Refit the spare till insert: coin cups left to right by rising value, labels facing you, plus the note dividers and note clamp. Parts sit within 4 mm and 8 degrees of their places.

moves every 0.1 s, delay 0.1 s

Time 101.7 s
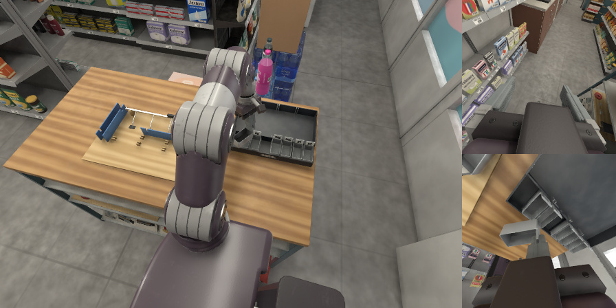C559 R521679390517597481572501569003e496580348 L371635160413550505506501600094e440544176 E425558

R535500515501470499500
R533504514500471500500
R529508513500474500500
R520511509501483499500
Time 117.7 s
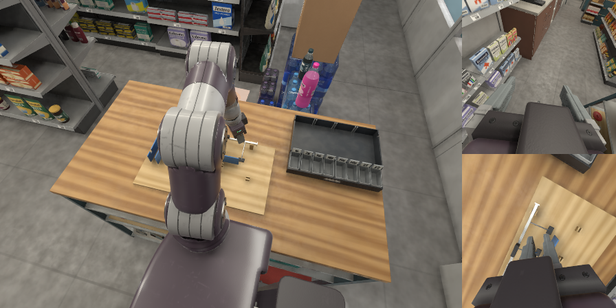C559 R505686383523597506541497409020e489572342 L371635160413550505506501600094e440544176 E425558

R442500503500482503500
R442500503500481502500
R442500504501481502500
R442500504501481502500
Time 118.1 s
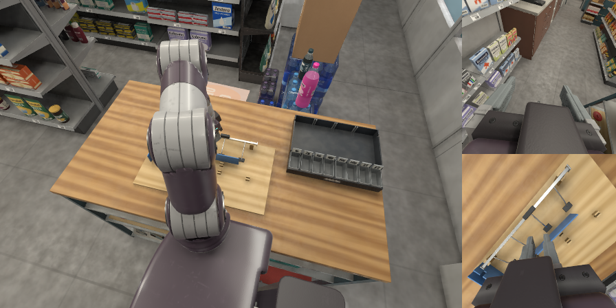C559 R481686385518598512564498423020e476571341 L372635160413550505506501600094e440544176 E425558

R442500504501481502500
R442500504501481501500
R442500504502481501500
R442500504502481501500
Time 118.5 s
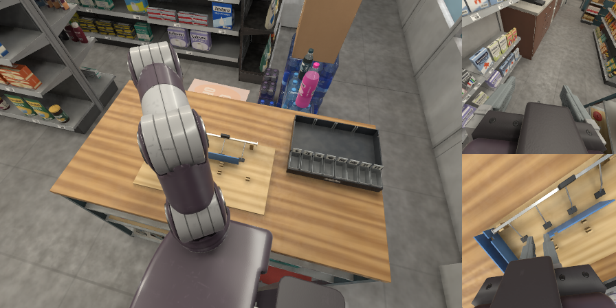C559 R456686387513597518583499444020e463572340 L372635160413550505506501600094e441544176 E425558

R443501504502482500500
R445505504502482500500
R450511503502483500500
R467515502502488500500
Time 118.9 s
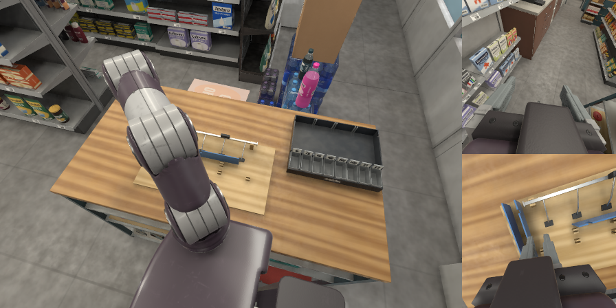C559 R433687389509597523594499467020e451576339 L372635160413550505506501600094e441544176 E425558

R484516501
R495510500
hold
R501499499
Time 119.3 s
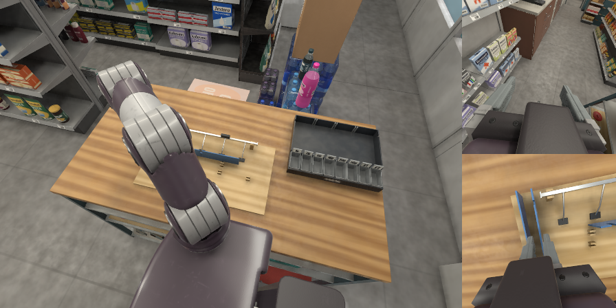C559 R426693390507596525597499474020e445582340 L372635160413550505506501600094e441544176 E425558

hold
hold
hold
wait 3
R502506496
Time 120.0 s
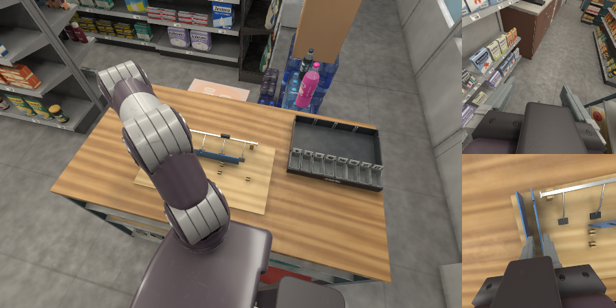C559 R426693390507596525597500474020e445582340 L372635160413550505506501600094e441544176 E425558

R502513494
R501518494499500501500
R500519495
R501516497
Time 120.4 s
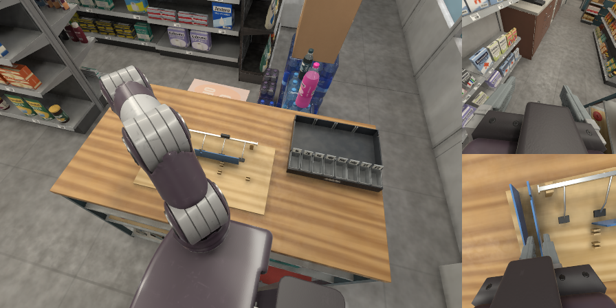C559 R426699388506597524597500474020e444586340 L372635160413550505506500600094e441544176 E425558

R500512499
R501508499
R501504499
hold
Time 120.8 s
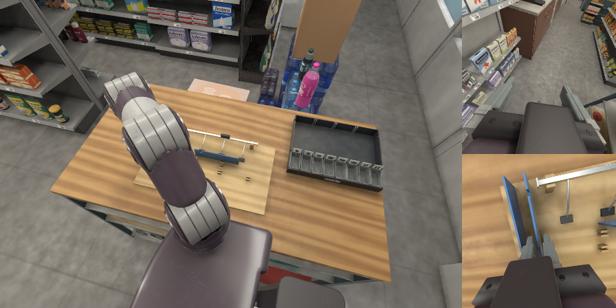C559 R426704388506597524597500474020e444591341 L372635160413550505506501600094e441544176 E425558

hold
R500499499500499500480
hold
hold
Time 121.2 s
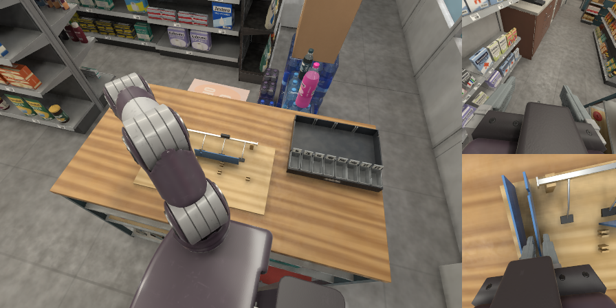C559 R426704388506597524597500475004e444591341 L372635160413550505506501600094e441544176 E425558

hold
R501497500
R501489500
R501479500
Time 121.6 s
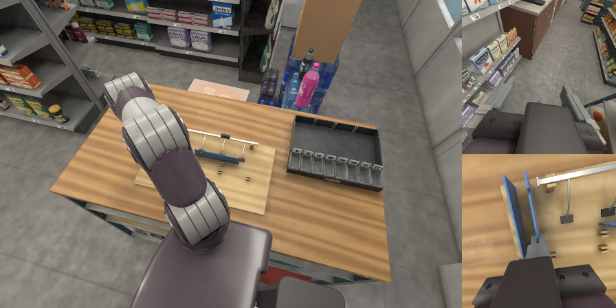C559 R426704388506597524597500475003e444591341 L372635160413550505506501600094e441544176 E425558

R501464499
R504453500
R519456502
R536468504
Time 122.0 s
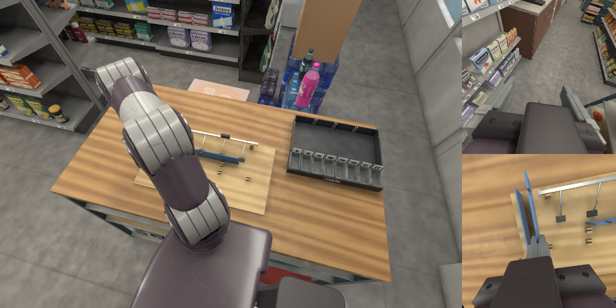C559 R428688388506597525597501475003e446579338 L372635160413550505506501600094e441544176 E425558

R548483507
R554493509
R556499509
R555499508
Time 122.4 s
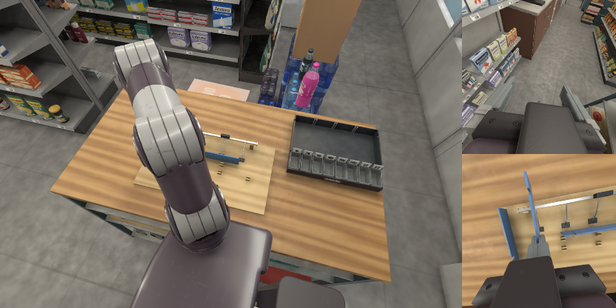C559 R448682391505597524597501475003e458570339 L372635160413550505506501600094e441544176 E425558

R555499507
R556499506501501499500
R556499506
R556499506
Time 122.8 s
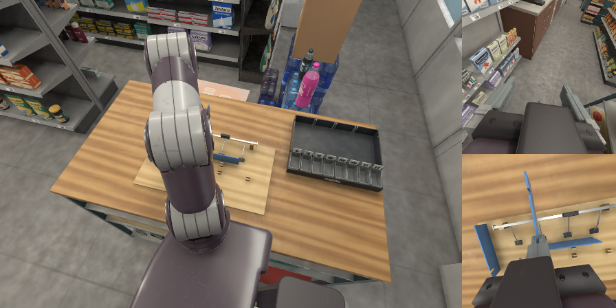C559 R471682394506597525597501475003e471568342 L372635160413550505506500600094e441544176 E425558

R556499506
R556499506
R556499505
R557499505
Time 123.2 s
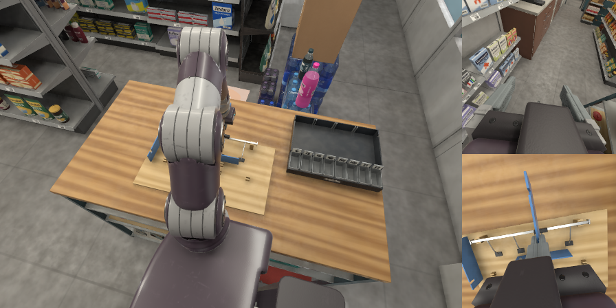C559 R495682396506597525597501474003e485567345 L371635160413550505506500600094e440544176 E425558

R557499504
R557499502
R557499501
R556499500
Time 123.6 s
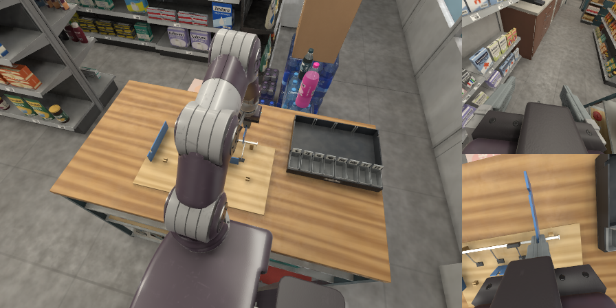C559 R519682397506597525597501475003e500569345 L371635160413550505506501600094e440544176 E425558

R556499500
R556500499
R556500499
R556499498
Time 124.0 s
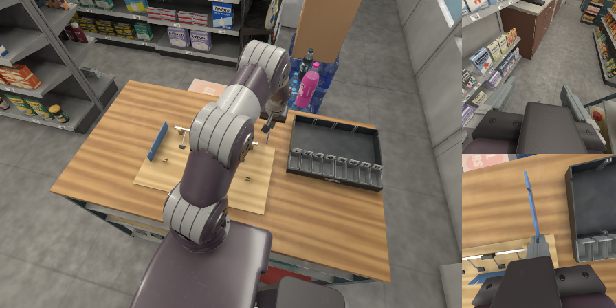C559 R543682397506597525597501475003e514574343 L371635160413550505506500600094e440544176 E425558

R556499497
R556499497
R556500497
R555500497
